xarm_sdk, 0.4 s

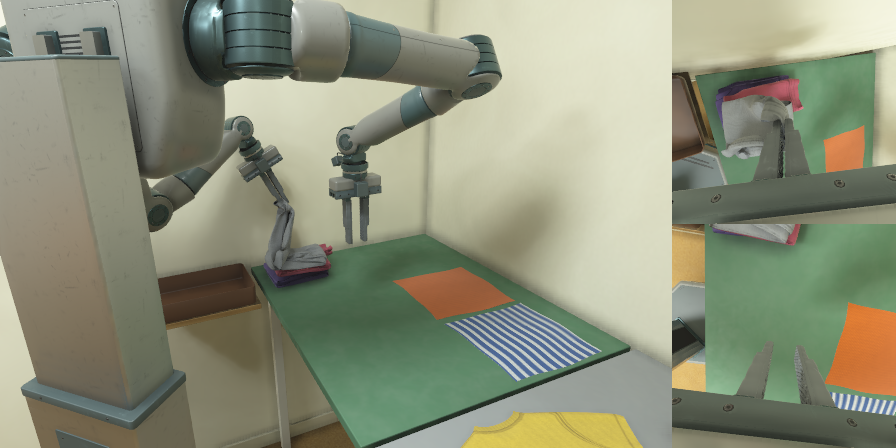R 508 -236 983, 0 -1 -100, 69 -72 0, 32. L 642 49 1025, 31 -33 -89, 62 -64 45, 4. Base. Camera -560 -599 1414, 88 35 -33, 36 -93 -3
right.set_servo_cartesian([508.0, -236.1, 982.9, 179.9, 0.4, 43.9])
right.set_gripper_position(212)
left.set_servo_cartesian([641.9, 48.5, 1024.9, 153.1, 0.4, 44.0])
left.set_gripper_position(27)
base.move(0.0, 0.0, 0.0)

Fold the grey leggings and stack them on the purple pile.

right.set_servo_cartesian([507.9, -236.2, 982.9, 179.8, 0.4, 43.9])
left.set_servo_cartesian([680.8, 6.9, 983.7, 160.4, 0.2, 44.0])
left.set_gripper_position(0)
base.move(-0.1, 0.0, 0.0)
